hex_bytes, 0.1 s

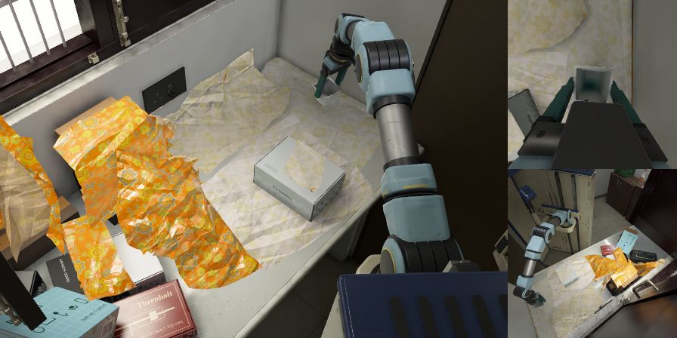R 261 1014 1164, -9 99 12, 82 1 57, 64. Camera 1123, 3 77 64, 100 -4 0

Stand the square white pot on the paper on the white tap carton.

7AB75D72C800800800384
